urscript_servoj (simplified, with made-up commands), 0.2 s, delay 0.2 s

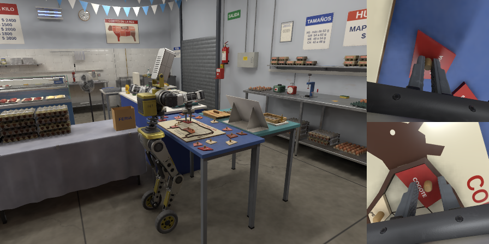R joints 90 -10 -107 74 -86 66 8, 399 148 36, 3 14 -99, 97 -25 0, 34. L joints 79 107 -105 136 -106 70 -139, 221 389 24, 0 0 -100, -17 99 0, 12. Torso joints 424. Base. Camera -660 -1717 629, 46 85 -27, 88 -48 -2
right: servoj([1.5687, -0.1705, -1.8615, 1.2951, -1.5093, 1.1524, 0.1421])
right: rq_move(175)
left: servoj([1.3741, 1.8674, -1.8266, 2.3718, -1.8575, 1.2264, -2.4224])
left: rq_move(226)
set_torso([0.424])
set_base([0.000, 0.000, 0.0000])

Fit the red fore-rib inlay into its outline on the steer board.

right: servoj([1.6195, -0.1374, -1.8223, 1.3352, -1.4775, 1.1927, 0.1397])
left: servoj([1.4114, 1.8951, -1.7099, 2.4151, -1.7541, 1.3447, -2.4152])
left: rq_move(254)
